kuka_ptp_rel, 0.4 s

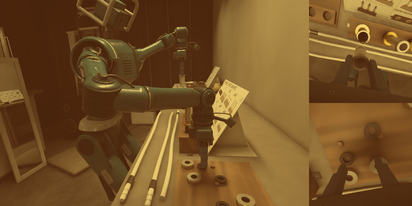R joints 58 60 -72 100 -107 82 38, 444 -314 64, 0 1 -100, 1 -100 -1, 54. L joints 117 42 -98 116 -67 90 73, 375 138 315, 0 0 -100, 0 -100 0, 32. Torso joints 416. Base. Camera 394 -874 388, -18 96 -23, 98 16 -7

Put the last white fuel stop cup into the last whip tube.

R: PTP_REL {A1 -0.01, A2 -0.03, A3 0.00, A4 -0.10, A5 0.02, A6 -0.02, A7 -0.07}
L: PTP_REL {A1 -0.72, A2 -0.76, A3 -0.23, A4 -2.05, A5 -0.68, A6 0.06, A7 -1.30}
L: GRIP(0.0)
